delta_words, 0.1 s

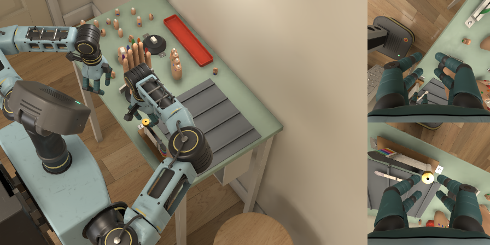R -119 1357 876, 5 100 7, -84 0 55, 31, tips 19 -23 131, 19 23 131, -19 23 131, -19 -23 131. L -279 1327 974, 0 100 0, 35 0 94, 23, tips 19 20 131, 19 -20 131, -19 -20 131, -19 19 131. Base. Camera 2227, 0 85 53, 100 1 0

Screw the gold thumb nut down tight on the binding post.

R left 12 away 3 ccw 40 open 1t500500500i500500500m500500500r500500500 L right 0t500500500i500500500m500501500r500500500 B500500500
